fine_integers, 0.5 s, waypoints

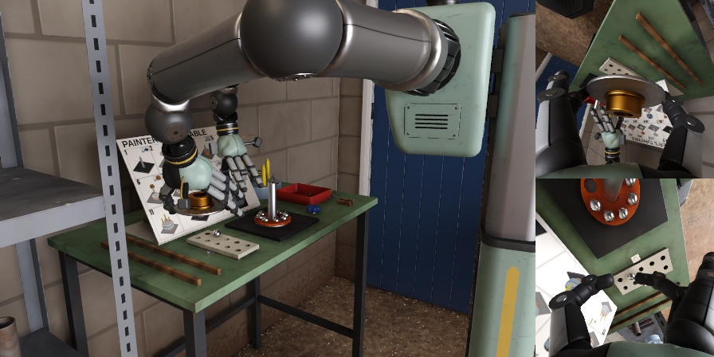R 546 20 129, -16 6 -99, -82 55 16, 27, tips 0 -24 129, 23 103 129, 0 21 130, -23 99 132. L 469 297 168, 17 -56 -81, 92 38 -7, 98, tips 0 59 145, 23 -82 144, 0 -57 147, -23 -82 144. Base. Camera -15 979 425, 42 -87 -24, -90 -43 -1
54567,1993,12898,14278,-26665,-1949,2695,0,-2366,12933,2303,10260,12916,0,2098,13038,-2303,9949,13196,46886,29723,16786,14284,21859,-5405,9819,0,5914,14542,2303,-8209,14375,0,-5675,14698,-2303,-8209,14375,0,0,0

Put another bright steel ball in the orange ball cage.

56180,9982,7311,12730,-28149,-1825,2709,0,-2369,12940,2303,10250,12925,0,2108,13030,-2303,10238,12917,46869,29802,16929,14280,21845,-5405,8320,0,3566,14565,2303,-8258,14346,0,-2062,14418,-2303,-8258,14346,15,5,1
